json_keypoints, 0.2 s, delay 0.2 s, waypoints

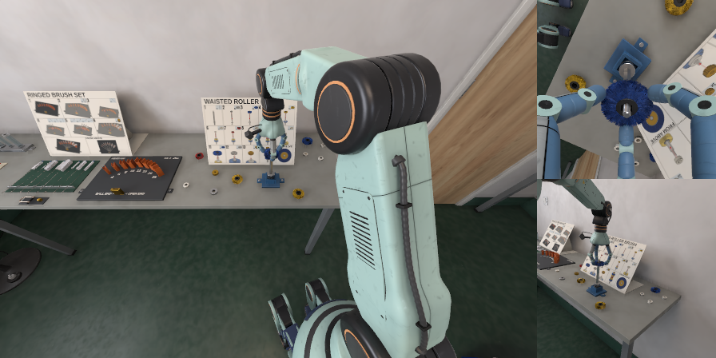R 533 -10 175, -1 -1 -100, 97 -25 -1, 52, tips 0 -34 146, 30 17 146, -30 17 146. Base. Camera 50 183 634, 60 -22 -77, -35 -94 0
{"arm": {"points": [534.6, -9.3, 295.4, 498.4, -0.8, 175.8, 567.8, -19.1, 175.0], "thumb": [0.0, -33.6, 146.2], "index": [29.6, 16.9, 145.9], "middle": [-29.6, 16.8, 146.2]}, "base": [0.0, 0.0, 0.000]}

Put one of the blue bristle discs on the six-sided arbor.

{"arm": {"points": [534.4, -9.3, 258.9, 505.3, -2.6, 139.2, 560.8, -17.3, 138.7], "thumb": [0.0, -24.9, 143.7], "index": [17.0, 9.7, 141.5], "middle": [-15.8, 10.4, 142.2]}}
